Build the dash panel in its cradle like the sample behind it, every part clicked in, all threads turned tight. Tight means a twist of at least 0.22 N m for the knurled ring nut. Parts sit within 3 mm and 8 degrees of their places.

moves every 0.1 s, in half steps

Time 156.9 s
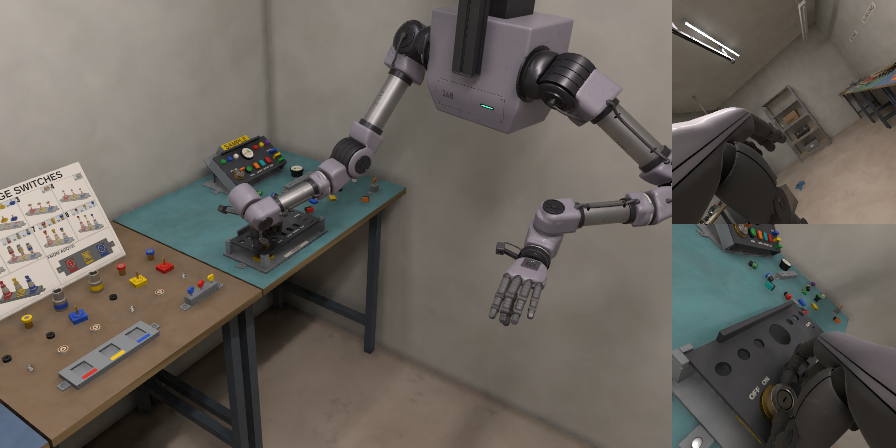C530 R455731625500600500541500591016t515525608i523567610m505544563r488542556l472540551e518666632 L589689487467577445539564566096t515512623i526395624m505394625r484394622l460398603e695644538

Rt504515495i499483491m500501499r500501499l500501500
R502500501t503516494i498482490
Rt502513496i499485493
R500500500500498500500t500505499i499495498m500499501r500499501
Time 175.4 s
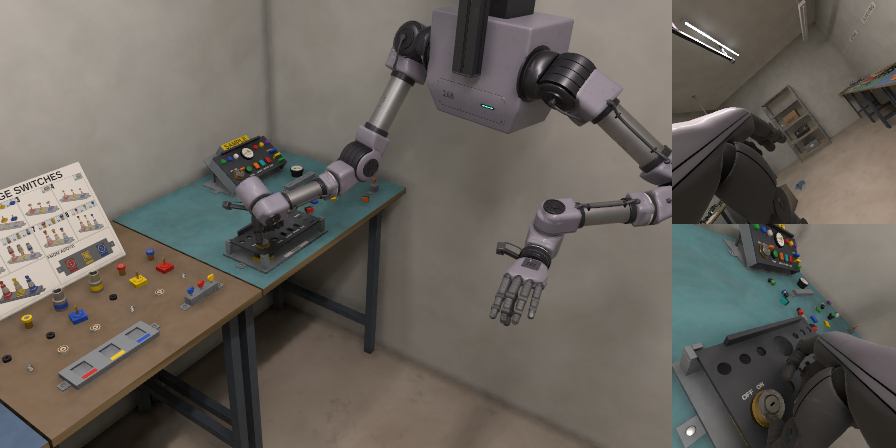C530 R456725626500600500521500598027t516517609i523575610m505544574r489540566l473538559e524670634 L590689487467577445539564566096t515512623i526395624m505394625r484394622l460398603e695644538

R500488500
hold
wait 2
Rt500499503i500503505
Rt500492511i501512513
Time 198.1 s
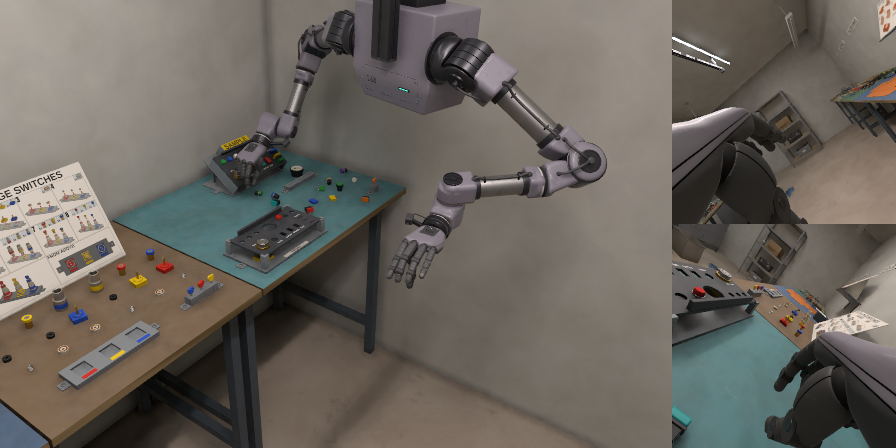C530 R436726716485597479453474415015t515525624i522568626m505543574r489540566l473537560e492620769 L543689520467577445540564566096t515512623i526395624m505394625r484394622l460398603e648644570

R500500500
hold
hold
R507500510498492495500
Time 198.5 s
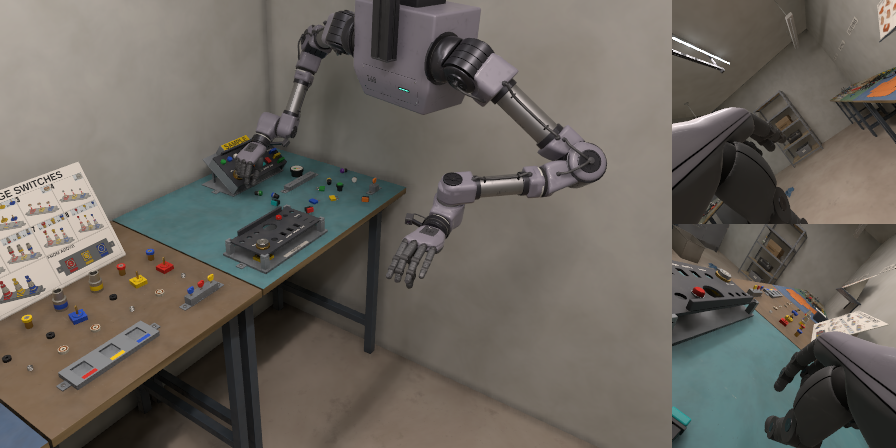C530 R436726716485597479453474415015t515525624i522568626m505543574r489540566l473537560e492620769 L543689520467577445540564566096t515512623i526395624m505394625r484394622l460398603e648644570

R518500519500482487500
R533504528502478481500
R543504535501476478500
R556508545502474477500
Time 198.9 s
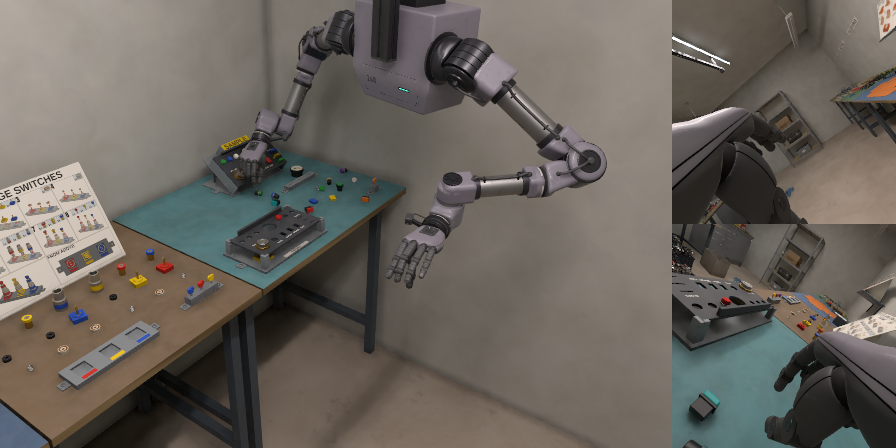C530 R442727722500598478464480409015t515525624i522568626m505543574r489540566l473537560e493621769 L543689520467577445540564566096t515512623i526395624m505394625r484394622l460398603e648644570

R568508558502472477500
R573508562503474479500
R577508564505476480500
R576508561504478482500
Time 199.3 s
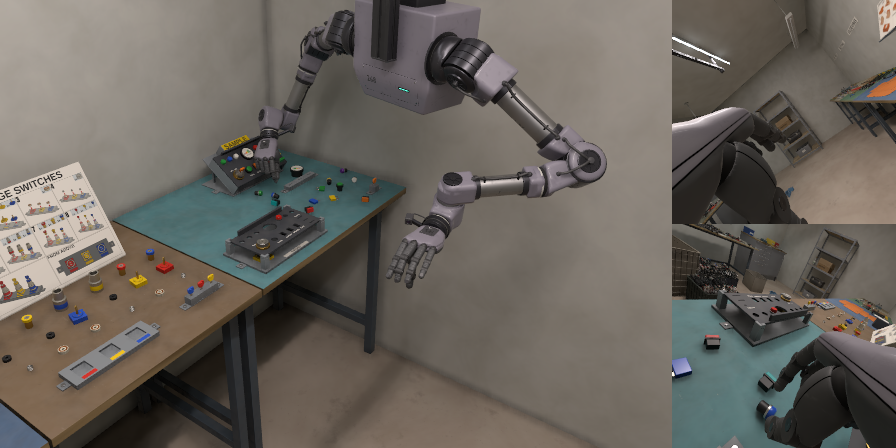C530 R458729735519597483479487403015t515525624i522568626m505543574r489540566l473537560e495621769 L543689520467577445540564566096t515512623i526395624m505394625r484394622l460398603e648644570

R576508561504478482500
R578510560506478483500
R576510559507478484500
R576508561507478484500
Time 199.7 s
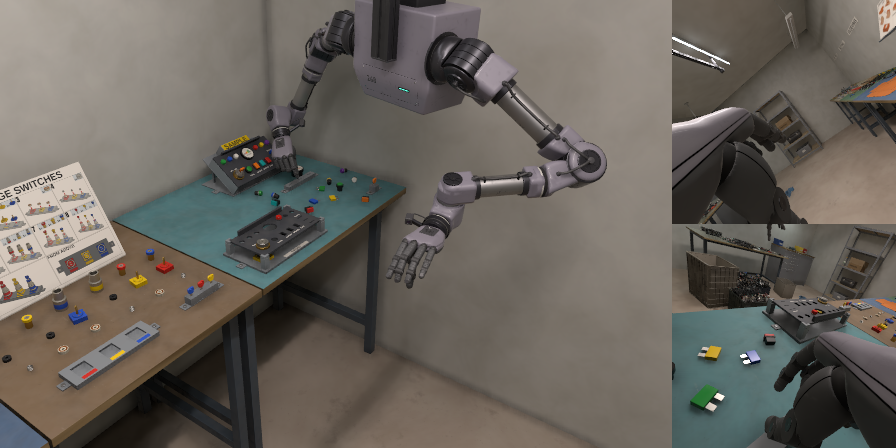C530 R475731748533594491494493400015t515525624i522568626m505543574r489540566l473537560e499623770 L543689520467577445540564566096t515512623i526395624m505394625r484394622l460398603e648644570

R576508561507478484500
R575510558507480484500
R576510559509478484500
R576510559509476484500
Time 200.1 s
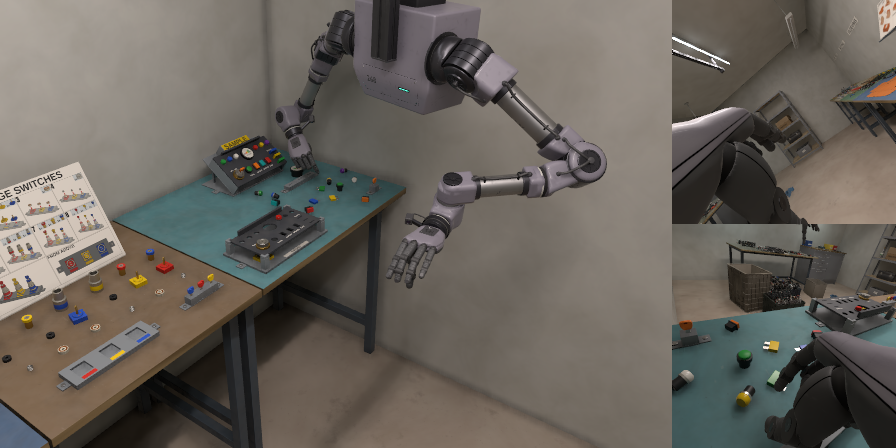C530 R492733762544590503509499400015t515525624i522568626m505543574r489540566l473537560e504626770 L543689520467577445540564566096t515512623i526395624m505394625r484394622l460398603e648644570

R574510556509476484500
R571510552512474483500
R564508547515472482500
R552508539516472483500
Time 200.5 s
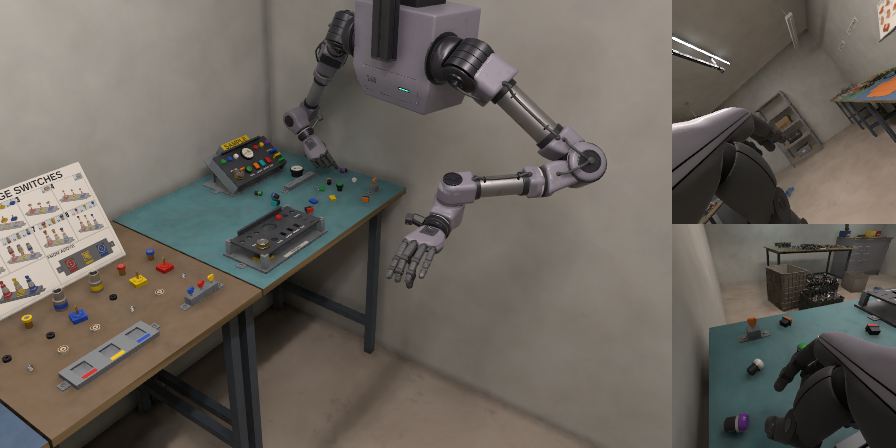C530 R506734773552583517525505403015t515525624i522568626m505543574r489540566l473537560e507629769 L543689520467577445540564566096t515512623i526395624m505394625r484394622l460398603e648644570

R540508529516472485500
R528506520512476488500
hold
hold
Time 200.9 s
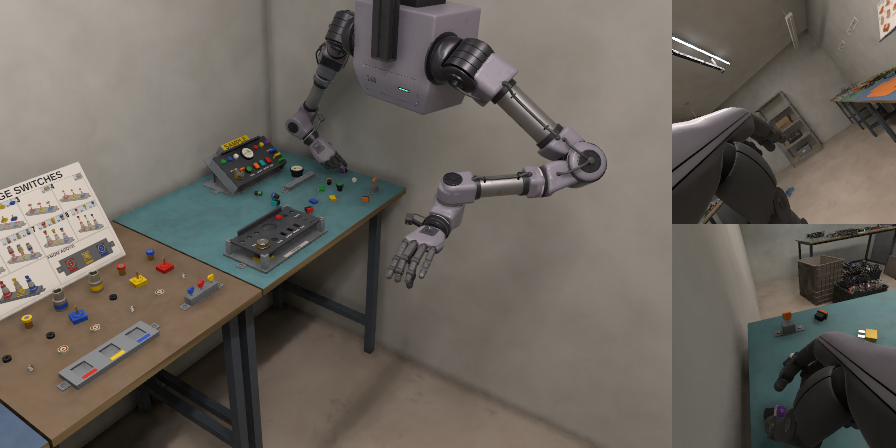C530 R515735780556575535542511410015t515525624i522568626m505543574r489540566l473537560e507630768 L543689520467577445540564566096t515512623i526395624m505394625r484394622l460398603e648644570

hold
hold
hold
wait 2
R501514498502498501500
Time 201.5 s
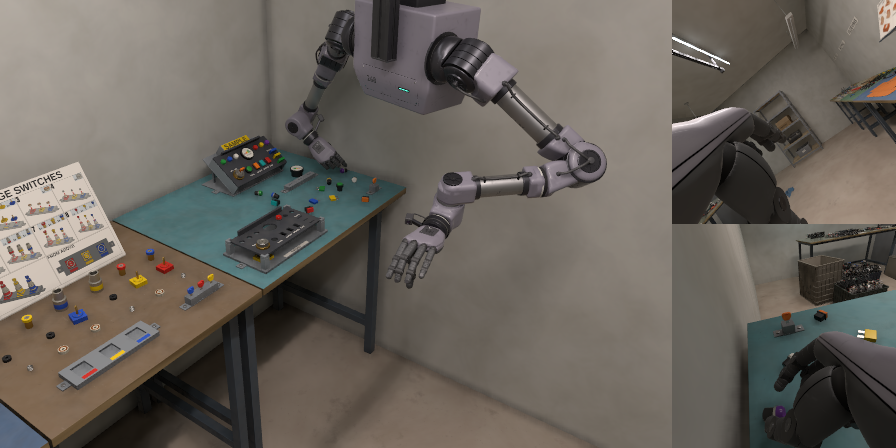C530 R514736780555575535543511410015t515525624i522568626m505543574r489540566l473537560e507630768 L543689520467577445540564566096t515512623i526395624m505394625r484394622l460398603e648644570

R502528496502496501500
R502530496
R500526500t500501500i500498500
R499520502t500504500i499495500
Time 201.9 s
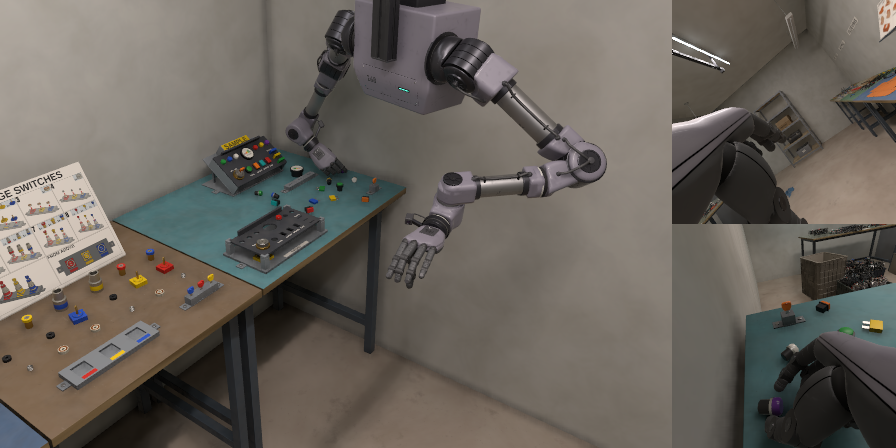C530 R514742779555575536544511411014t515526624i522567626m505543574r489540566l473537560e508637765 L543689520467577445540564566096t515512623i526395624m505394625r484394622l460398603e648644570

R498514499
Rt500504500
R500502500i500496499
Rt501507499i500492498m500500498r500501498l500500498
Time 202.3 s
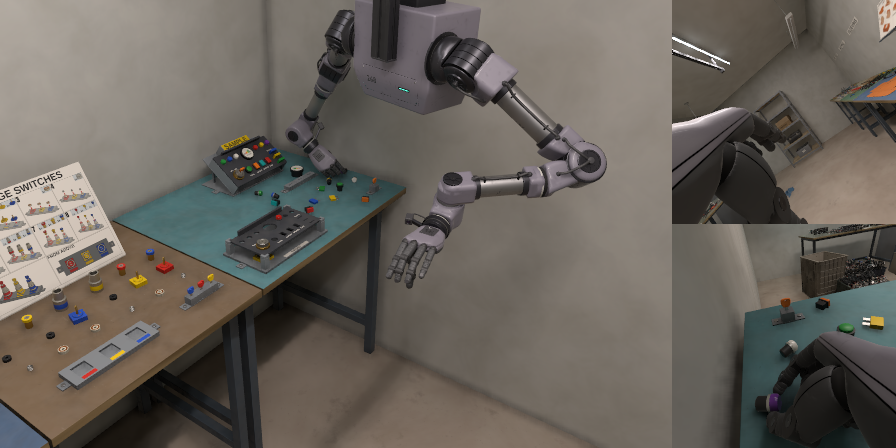C530 R514743779555575537544511411007t515530624i522561625m505543574r489540566l473537560e508639763 L543689520467577445540564566096t515512623i526395624m505394625r484394622l460398603e648644570

Rt500501500i500497500m500500501r500500501l500501500
Rt500502500i500499500m500500501r500500501
Rt501508498i500494498m500500499r500500499l500500499
Rt501513496i499488495m500500497r500500497l500500497
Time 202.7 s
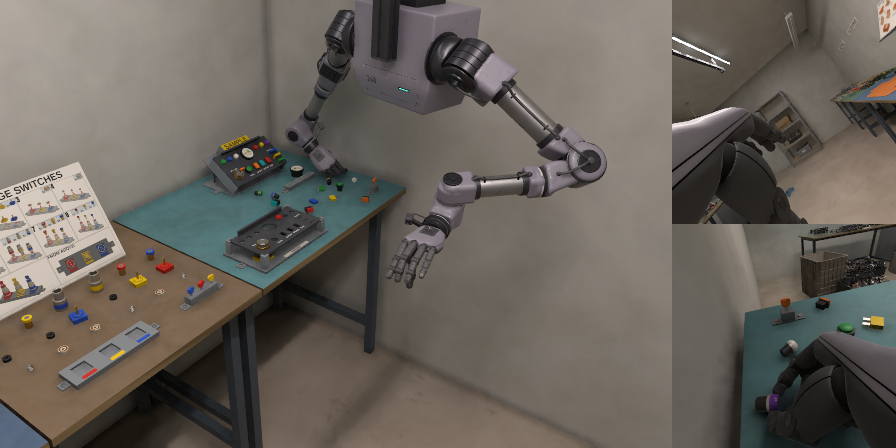C530 R514743779554575537544511411006t515530624i522560625m505543574r489540566l473538559e508639763 L543689520467577445540564566096t515512623i526395624m505394625r484394622l460398603e648644570

Rt502513496i499488495m500500497
Rt502514496i499487495m500500497r500500497l500500498
Rm500500497r500500497l500500498
Rm500500497l500500498
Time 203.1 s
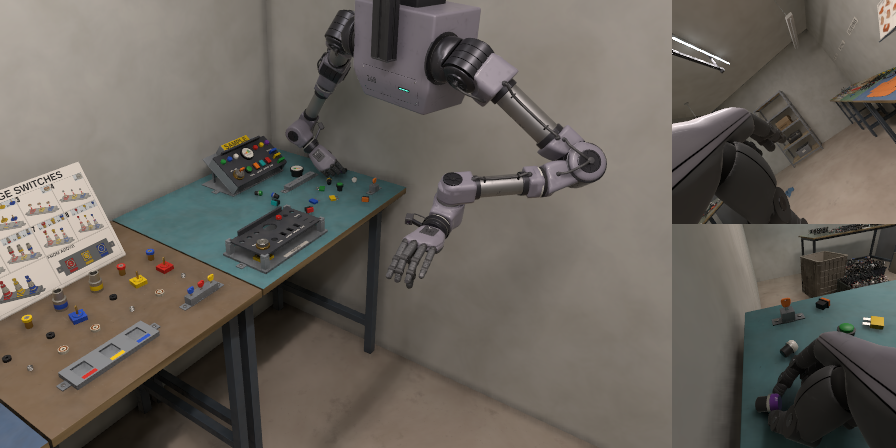C530 R514743779555575537544512411004t514532624i522559625m505543569r489540561l473538555e508639763 L543689520467577445540564566096t515512623i526395624m505394625r484394622l460398603e648644570

Rm500500497r500500497l500500498
hold
Rm500500497r500501497l500501498
hold
R500500500
Rm500501498r500501499l500501498
R499500502
hold
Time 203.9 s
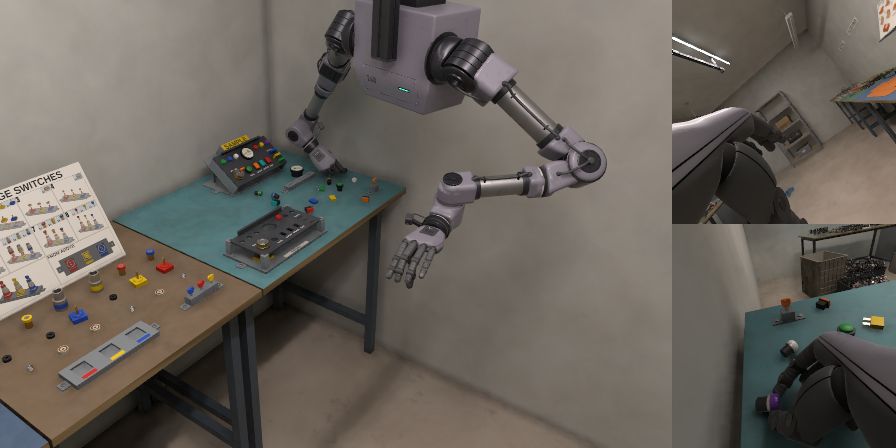C530 R514743779555575537544511411005t514532624i522559625m505544564r488542557l472539552e508639763 L543689520467577445540564566096t515512623i526395624m505394625r484394622l460398603e648644570

Rt503513496m500501499r500501499l500501499
hold
R500498500
R502492501
R502486501
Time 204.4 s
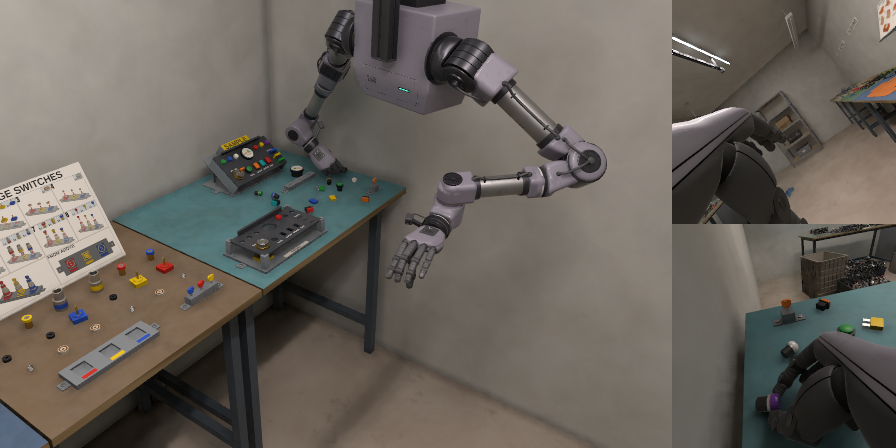C530 R514742780555575537544512411005t514532624i522560625m505545563r488543556l472540550e507638764 L543689520467577445540564566096t515512623i526395624m505394625r484394622l460398603e648644570

R500484500
R500478500
R500470500
R486470496494494504500
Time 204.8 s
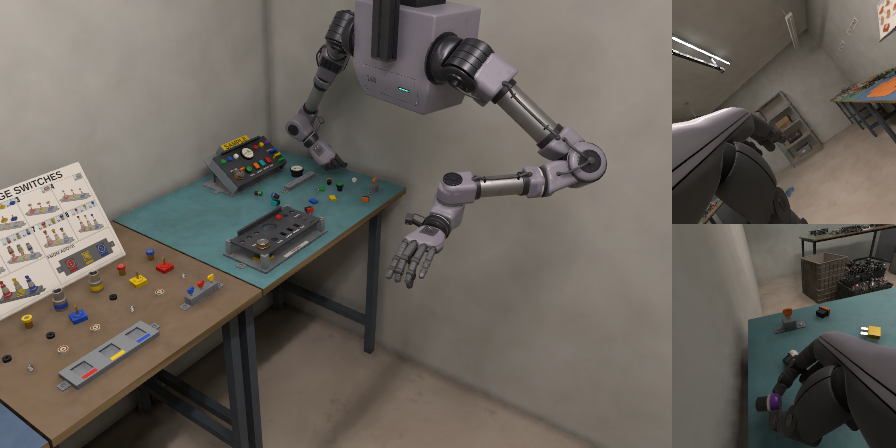C530 R514737780554576537545511411005t514532624i522560625m505545563r488543556l472540550e507632767 L543689520467577445540564566096t515512623i526395624m505394625r484394622l460398603e648644570

R465478486484486510500
R448484479476480513500
R442486473475476515500
R435486468476474513500
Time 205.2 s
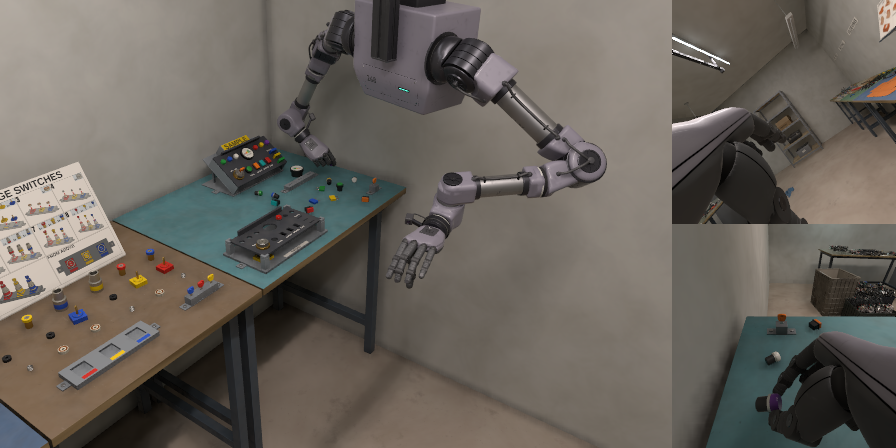C530 R502733774540586531557502418005t514532624i522560625m505545563r488543556l472540550e501625769 L543689520467577445540564566096t515512623i526395624m505394625r484394622l460398603e648644570

R428484460476472513500t504513496
R419486450478474514500
R417488440478476514500
R422490431478480514500
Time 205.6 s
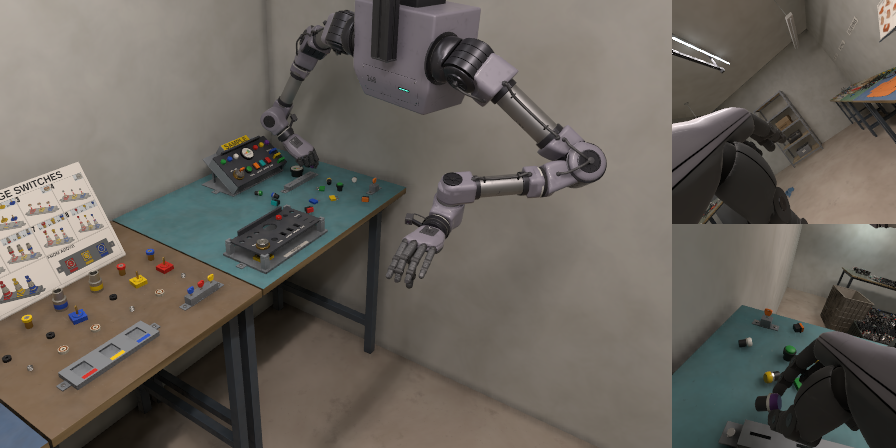C530 R487731764528593523571497429005t515532624i522560625m505545563r488543556l472540550e491620769 L543689520467577445540564566096t515512623i526395624m505394625r484394622l460398603e648644570

R428494426480486515500
R434494419478488514500
R441494413476490513500
R448494406474492513500
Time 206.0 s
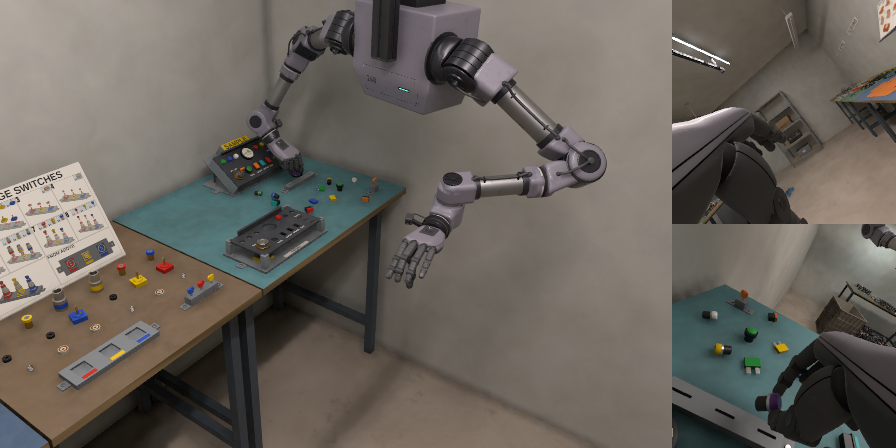C530 R472730746516598510578494438005t515532624i522560625m505545563r488543556l472540550e485621766 L543689520467577445540564566096t515512623i526395624m505394625r484394622l460398603e648644570

R458494404474494514500
R468494402470496513500
R477492401468498512500
R485490399466498513500
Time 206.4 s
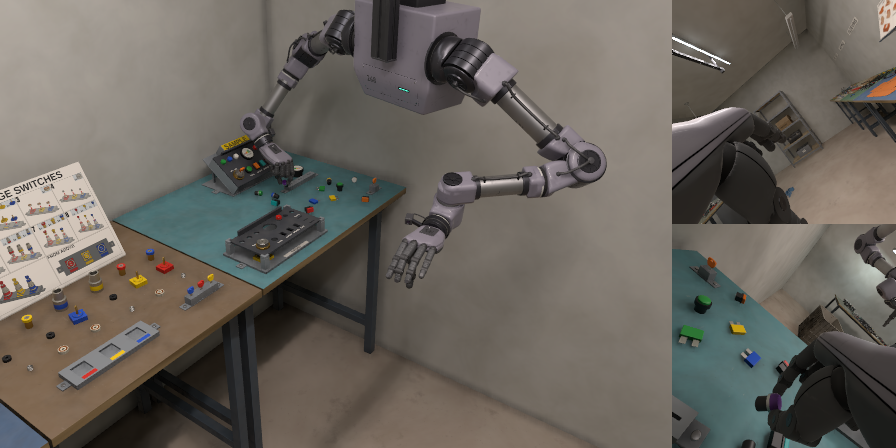C530 R464728721505599486581487443005t515532624i522560625m505545563r488543556l472540550e485626765 L543689520467577445540564565096t515512623i526395624m505394625r484394622l460398603e648644570

R491486404463498514500
R493482409463498514500
R493478415462498516500
R492476426464498516500
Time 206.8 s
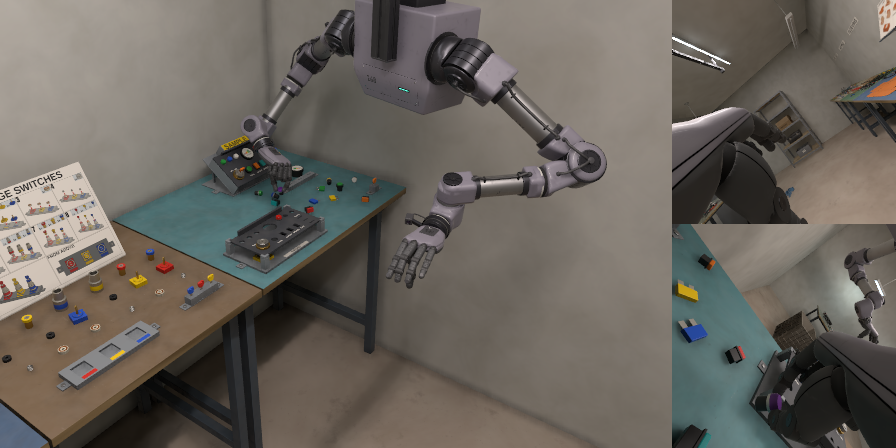C530 R462723701496591460584481449005t515532624i522560625m505545563r488543556l472540550e489631764 L543689520467577445540564565096t515512623i526395624m505394625r484394622l460398603e648644570

R492476437465498519500
R492478446466500522500
R490482458468504523500
R492488474476504518500
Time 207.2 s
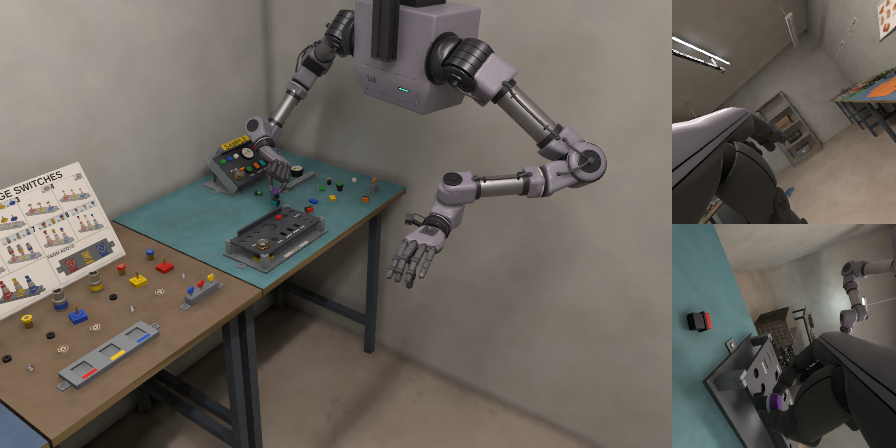C530 R460719690484579441586482452005t515532624i522560625m505545563r488543556l472540550e493633764 L543689520467577445540564566096t515512623i526395624m505394625r484394622l460398603e648644570

R496494489
R499498497497500503500
hold
hold
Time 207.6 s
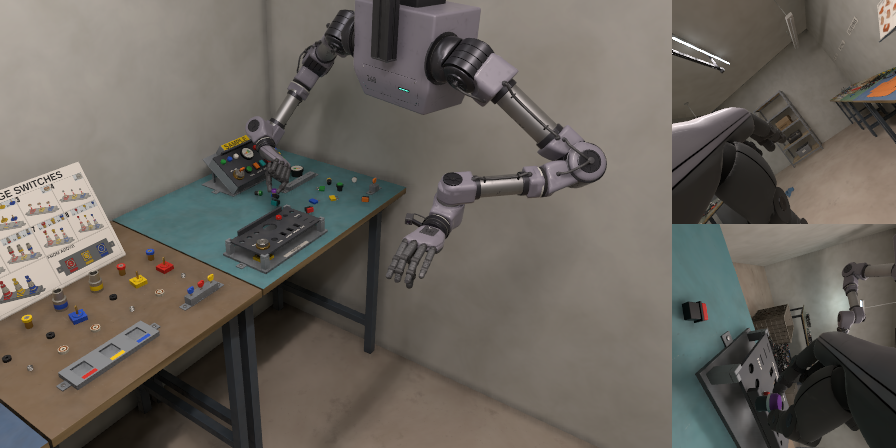C530 R459718689480575437587483453005t515532624i522560625m505545563r488543556l472540550e494633764 L543689520467577445540564566096t515512623i526395624m505394625r484394622l460398603e648644570

B499505500
B495516500
B490530500
B488538500
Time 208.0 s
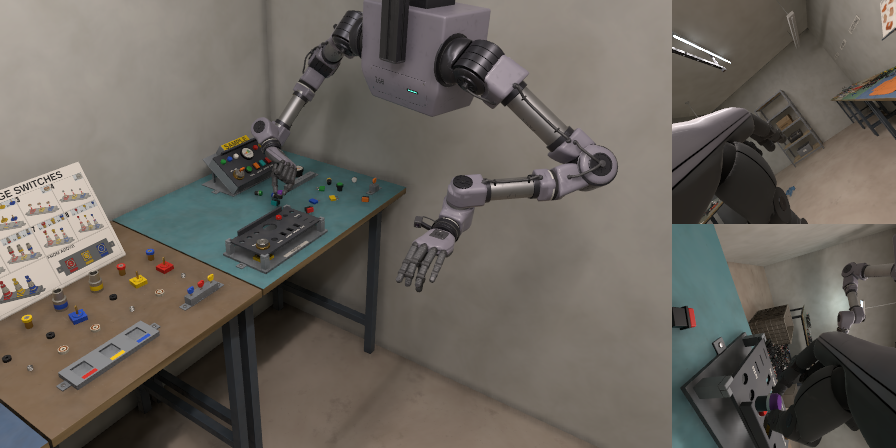C530 R466718684480575437587483453005t515532624i522560625m505545563r488543556l472540550e499633760 L550689516467577445540564566096t515512623i526395624m505394625r484394622l460398603e654644567

B489535500
R497500501 B493523500
hold
hold
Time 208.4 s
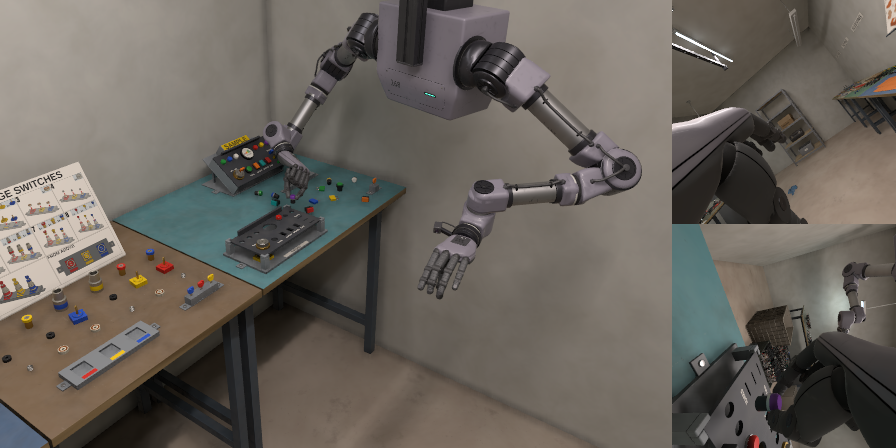C530 R474718679480575437587483453005t515532624i522560625m505545563r488543556l472540550e509633754 L558689510467577445540564565096t515512623i526395624m505394625r484394622l460398603e663644560

hold
hold
hold
hold
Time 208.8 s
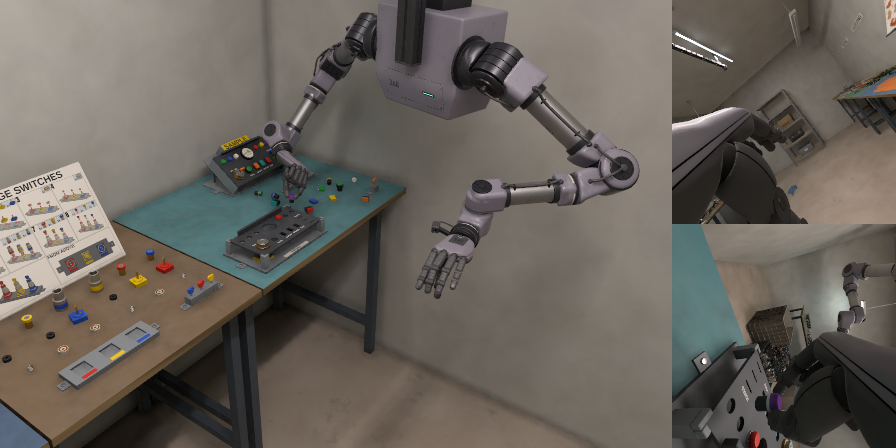C530 R473718679480575437587483453005t515532624i522560625m505545563r488543556l472540550e508633754 L557689511467577445540564566096t515512623i526395624m505394625r484394622l460398603e663644561

R499514502
R499530502
R500534500
R500528500
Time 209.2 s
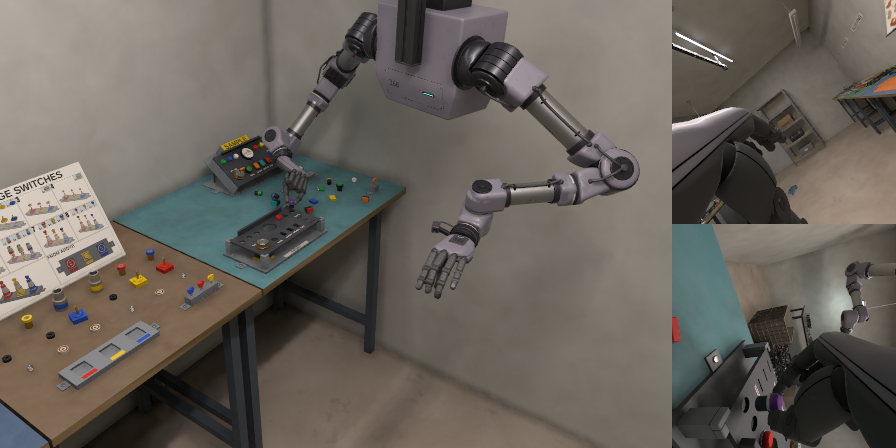C530 R473723679480575437587483453005t515532624i522560625m505545563r488543556l472540550e511640751 L557689511467577445540564565096t515512623i526395624m505394625r484394622l460398603e663644561

R500518500
R500506500
hold
hold
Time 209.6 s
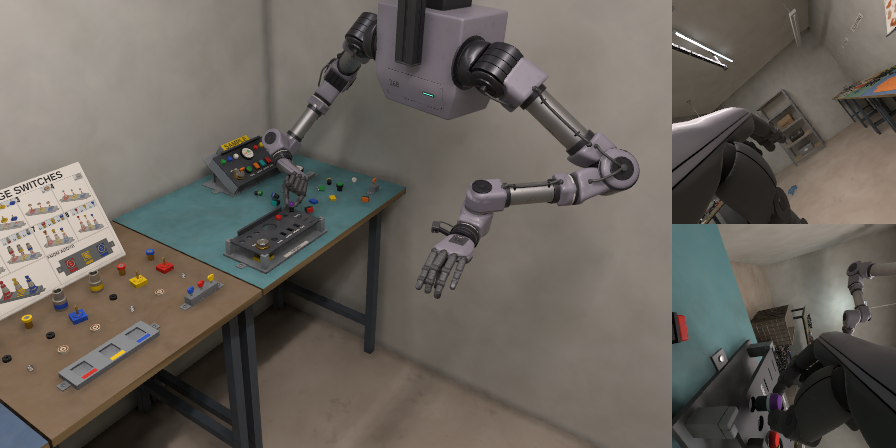C530 R473725679480575437587483453005t515532624i522560625m505545563r488543556l472540550e512642750 L557689511467577445540564566096t515512623i526395624m505394625r484394622l460398603e663644561

hold
hold
R498502499501500498500
R496506498502500496500
R499506497
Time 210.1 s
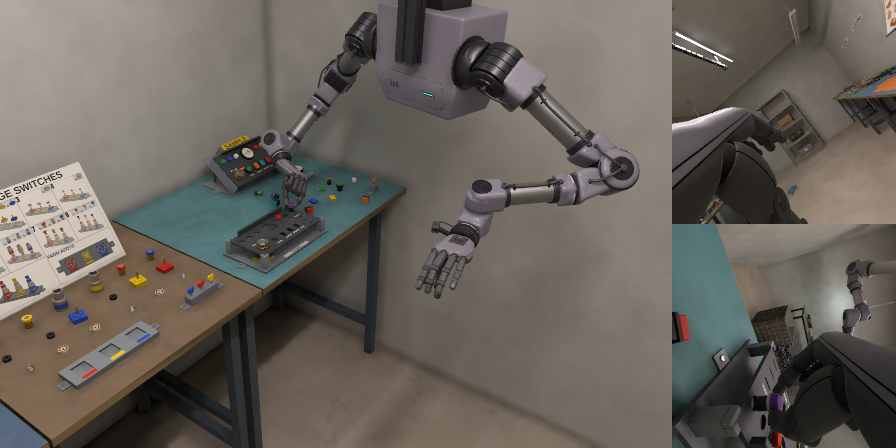C530 R473726679481576438586482453005t515532624i522560625m505545563r488543556l472540550e512643749 L557689511467577445540564566096t515512623i526395624m505394625r484394622l460398603e663644561

R501504498
R502506501
R500508500
R500508500
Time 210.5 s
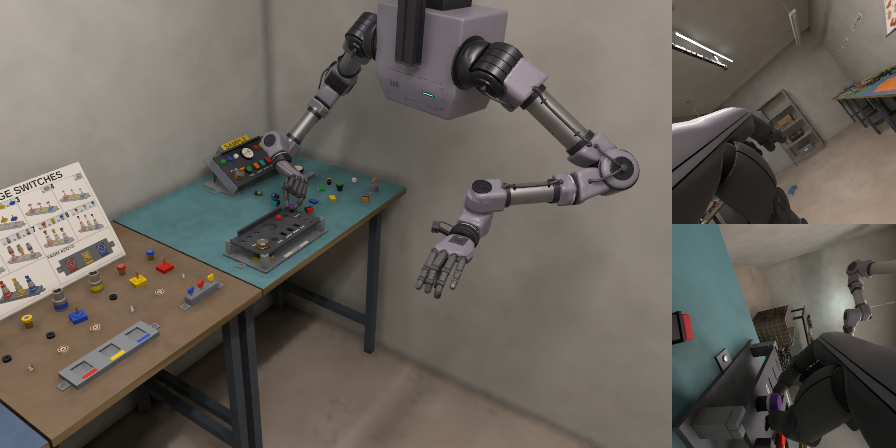C530 R473727679482576438586482453005t515532624i522560625m505545563r488543556l472540550e513645748 L557689511467577445540564566096t515512623i526395624m505394625r484394622l460398603e663644561

R498506499
R500504500
R500502500
hold
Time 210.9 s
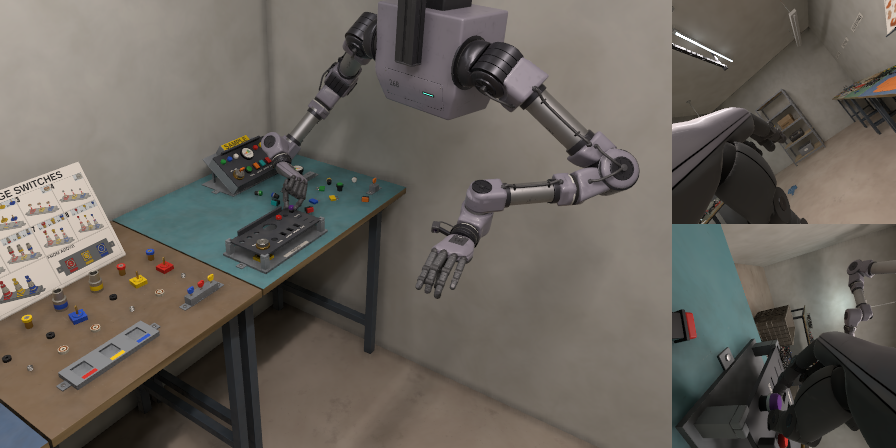C530 R473728679481576438586482453005t515532624i522560625m505545563r488543556l472540550e513646748 L557689511467577445540564566096t515512623i526395624m505394625r484394622l460398603e663644561

hold
R500506500
R500510500
R500510500
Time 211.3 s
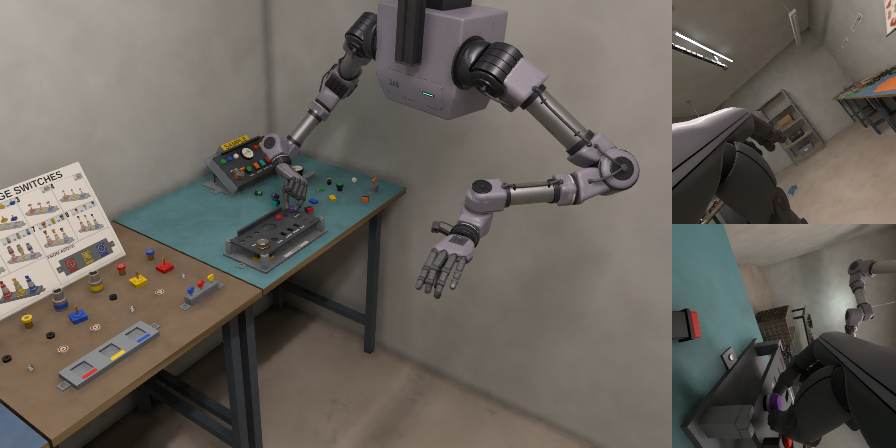C530 R473729679481576438586482453005t515532624i522560625m505545563r488543556l472540550e513647747 L557689511467577445540564566096t515512623i526395624m505394625r484394622l460398603e663644561

Rt502510497i499491497
Rt501504499i500497499
Rt500499500i500501500
hold
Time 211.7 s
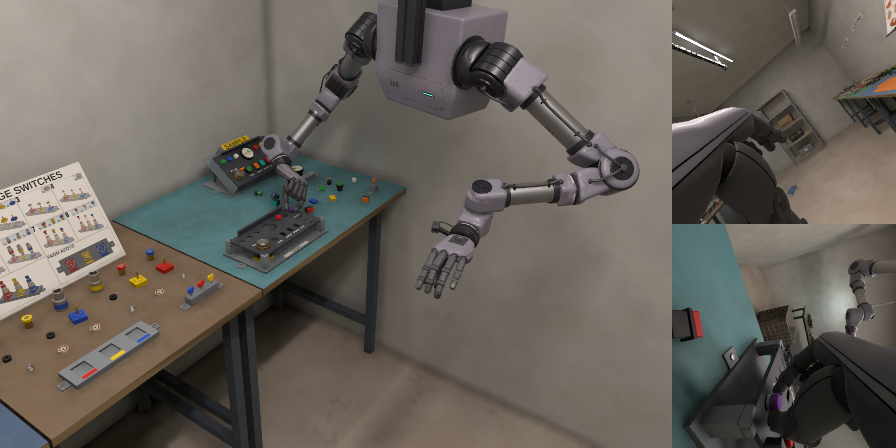C530 R473730679482576438586482453007t514531624i522561625m505545563r488543556l472540550e513648747 L557689511467577445540564566096t515512623i526395624m505394625r484394622l460398603e663644561

Rt500499500
R500500500t500499500i500501500
Rt500497500i500503500
Rt501494500i501506500m500499503r500499503l500499503
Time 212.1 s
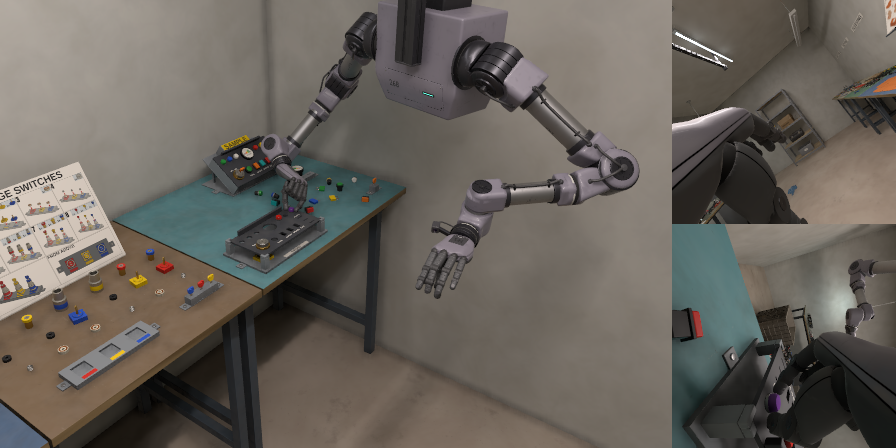C530 R473730679481576438586482453009t514529624i522563625m505545563r488543556l472540550e513648747 L557689511467577445540564566096t515512623i526395624m505394625r484394622l460398603e663644561

Rm500498507r500498506l501498505
Rm500498507r500497507l501497506
Rm500499507r500499506l500499505
Rt501498501m500500505r500500504l500500504
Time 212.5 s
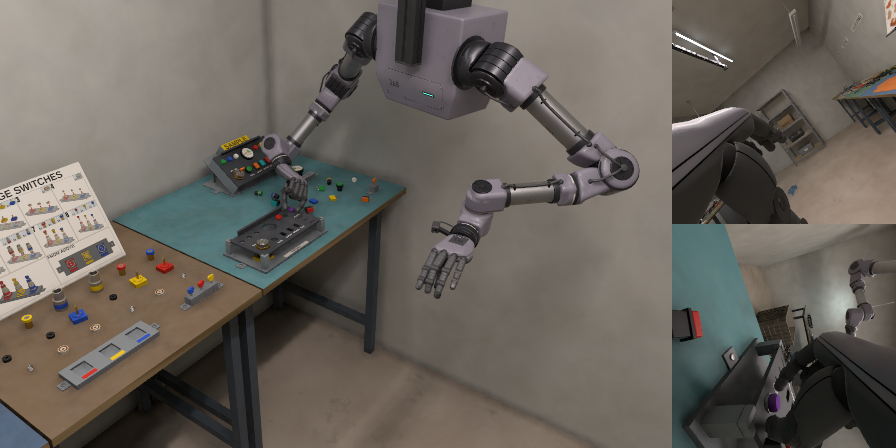C530 R473729679481576438586482453015t515525624i522568625m505543571r489540564l473538557e513647747 L557689511467577445540564566096t515512623i526395624m505394625r484394622l460398603e663644561

Rt501497501i500501501r500500503
Rm500501502
hold
R500500500
R500492500
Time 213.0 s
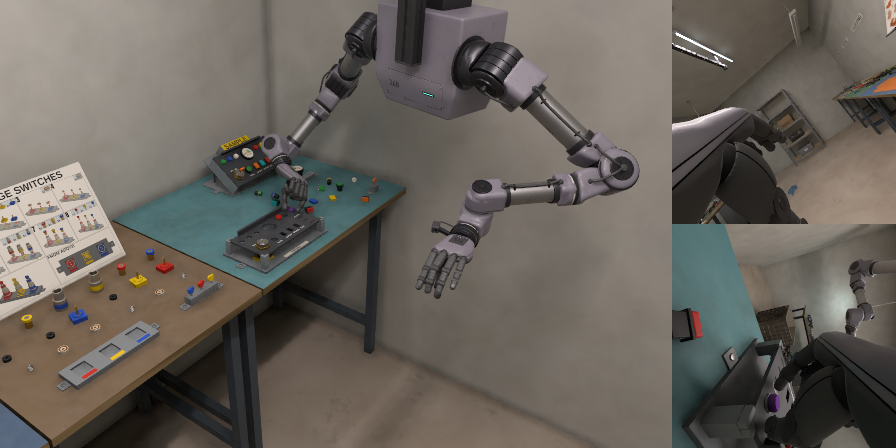C530 R473729679481576438586483453016t515525624i522569626m505544574r489540566l473538559e513647747 L557689511467577445540564566096t515512623i526395624m505394625r484394622l460398603e663644561

R500484500t501497501
R500474500498500499500t500499500
R502470501500498500500t500501500
R504470500507488499500t499498499i500504499
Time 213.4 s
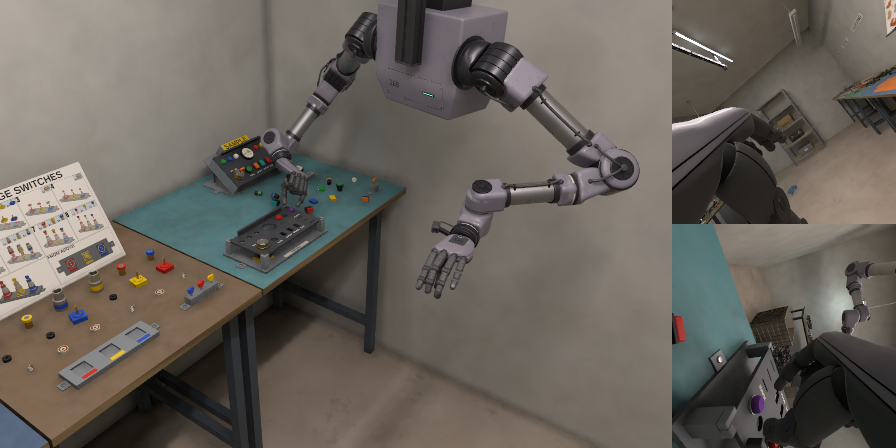C530 R473724679483577438587483454018t515523625i522569626m505544574r489540566l473538559e511642750 L557689511467577445540564566096t515512623i526395624m505394625r484394622l460398603e663644561

R512472499514476498500t500497500
R519478502521470497500
R527484508524470496500i500502500
R534488513524474496500t500499500
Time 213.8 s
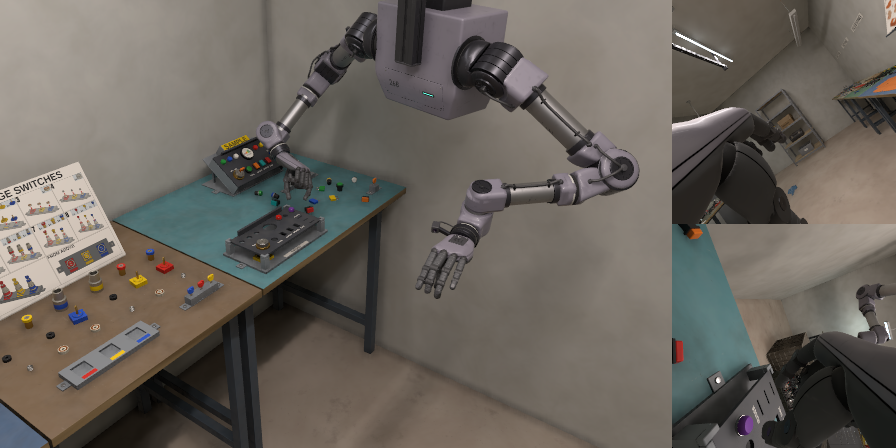C530 R478720681496586449595487471023t515520625i523573625m505544574r489540566l473538559e504636752 L557689511467577445540564566096t515512623i526395624m505394625r484394622l460398603e663644561

R539490516524474496500
R547490522527474495500
R554492527529476494500
R560494532529478494500
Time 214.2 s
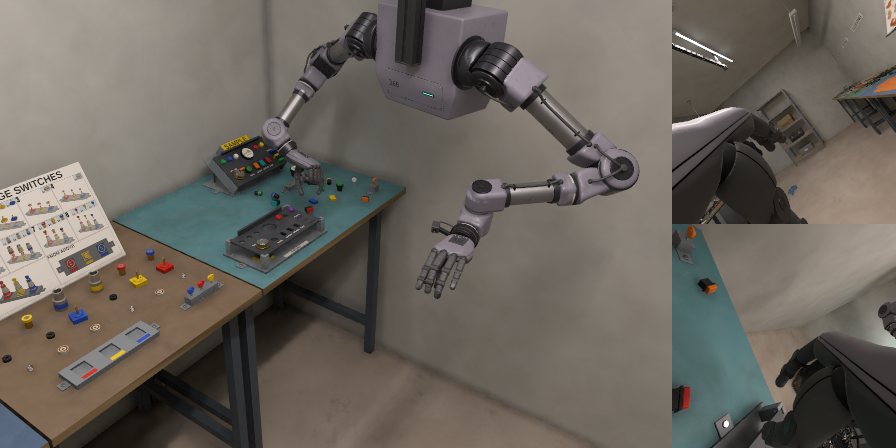C530 R489718687507594468598488486024t515519625i523573625m505544574r489540566l473538559e501632753 L557689511467577445540564566096t515512623i526395624m505394625r484394622l460398603e663644561

R568496538531478494500
R573496542531480494500
R578498547533484495500
R584500552535488496500
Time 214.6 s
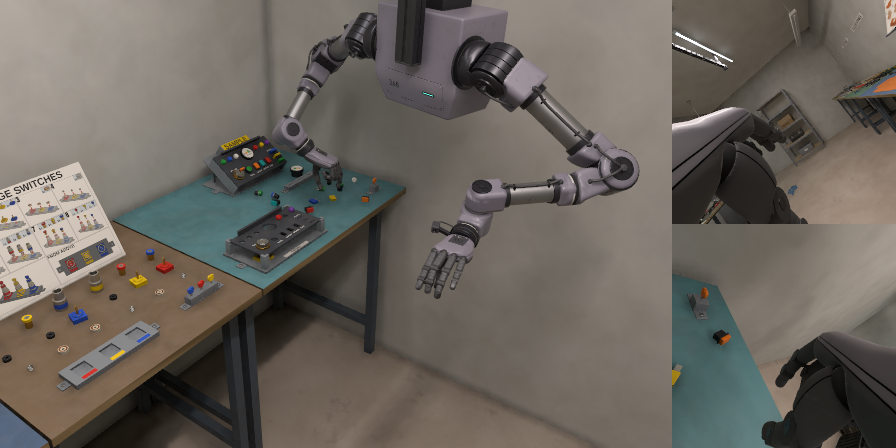C530 R506718697512599492599488496024t515519625i523573625m505544574r489540566l473538559e502628755 L557689511467577445540564566096t515512623i526395624m505394625r484394622l460398603e663644561

R586502552535492496500
R585508554537498497500
R578514551538504500500
R569518547537510501500
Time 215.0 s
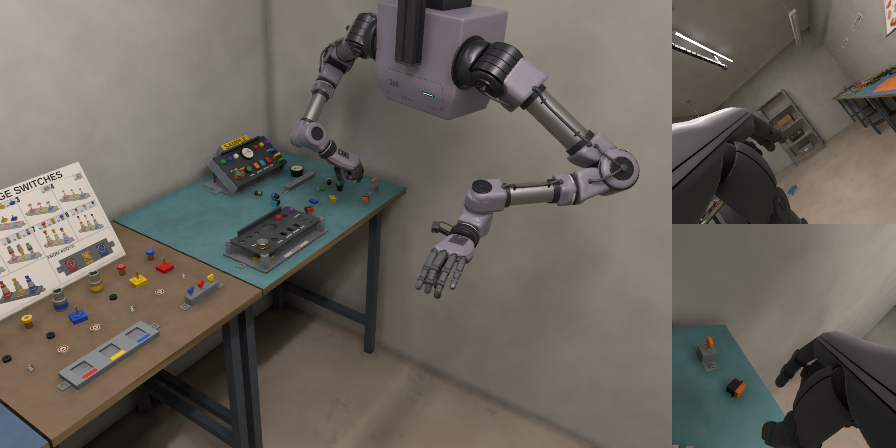C530 R521720708512598516599488494024t515519625i523573625m505544574r489540566l473538559e511630757 L557689511467577445540564566096t515512623i526395624m505394625r484394622l460398603e663644561

R559524540535514505500
R545528532532516508500
R536532523532516508500
R525536518531518510500
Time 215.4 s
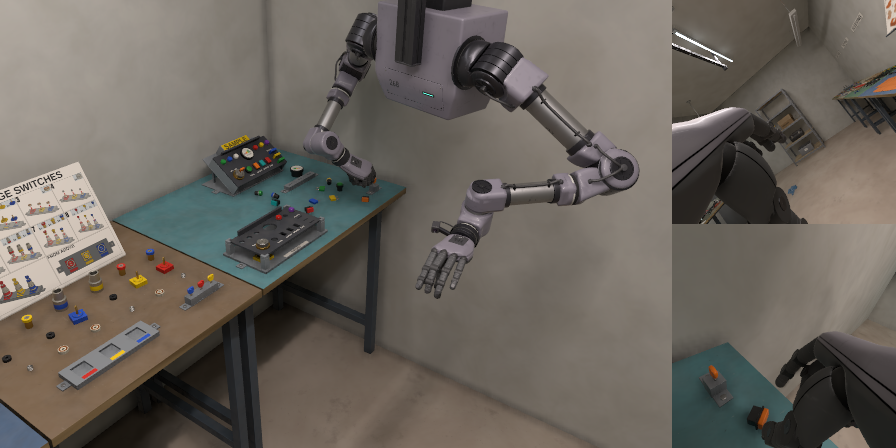C530 R532726717510591541598498479024t515519625i523573625m505544574r489540566l473538559e524635756 L557689511467577445540564566096t515512623i526395624m505394625r484394622l460398603e663644561

R519540511528520511500
R510544507523522506500
R505546502518522504500
R502530501512514503500
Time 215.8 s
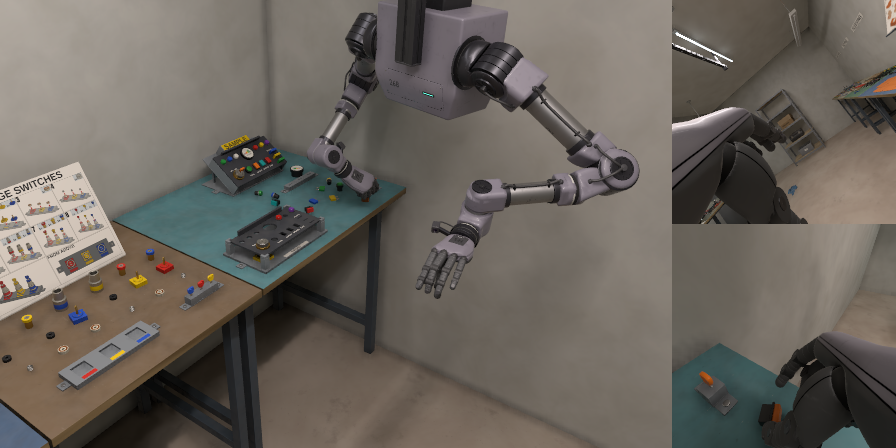C530 R534735719514583554593507465024t515519625i523573625m505544574r489540566l473538559e533644751 L557689511467577445540564566096t515512623i526395624m505394625r484394622l460398603e663644561

R500510500
R500500500500500500500
hold
R500500500
hold
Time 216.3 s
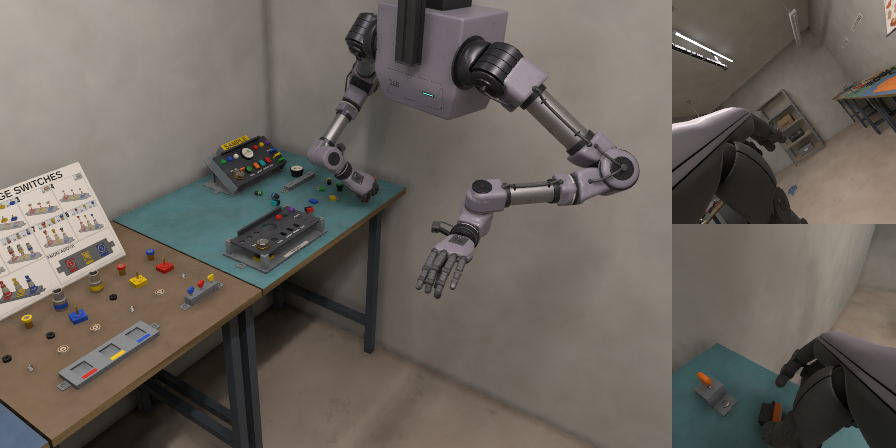C530 R535736719514583554593508464024t515519625i523573625m505544574r489540566l473538559e533645750 L557689511467577445540564566096t515512623i526395624m505394625r484394622l460398603e663644561

R500508500500498500500
R500520500500496500500
R501528498500494500500
R501528498
